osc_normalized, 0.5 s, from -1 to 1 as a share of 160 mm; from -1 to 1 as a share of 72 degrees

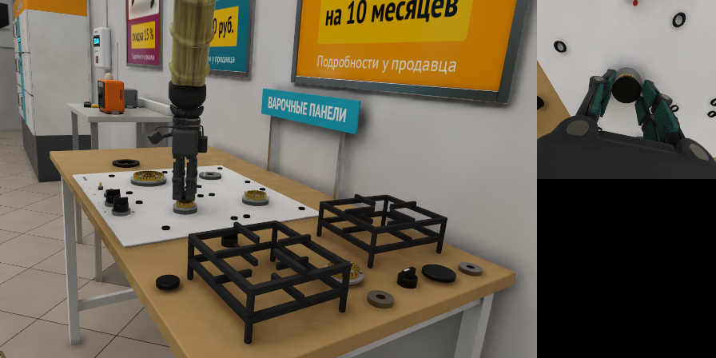R 529 -403 60, 0 0 -100, 77 64 0, 44. Base. Camera -173 -1102 344, 81 53 -24, 56 -82 7

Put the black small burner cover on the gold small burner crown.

[0.007, -0.001, -0.054, 0.000, 0.000, 0.000, 0.39, 0.000, 0.000, 0.000]
